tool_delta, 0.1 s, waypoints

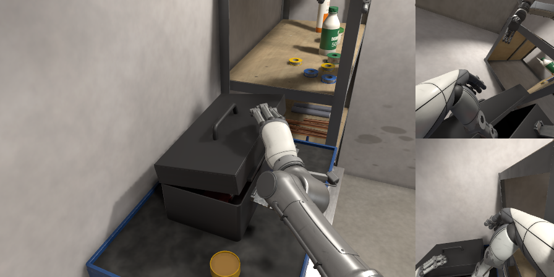R 334 201 921, -57 68 -46, -72 -15 68, 104, tips 9 -10 133, 25 112 135, 7 113 135, -11 113 131. L 127 462 718, -17 46 87, 16 88 -44, 91, tips 10 4 133, 25 -104 136, 7 -103 136, -11 -104 132. Camera 1624, -3 55 83, 100 5 0

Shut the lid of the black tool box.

R500500500500500500500 L501524510500500500482t501492501i500501500m500500500r500500500
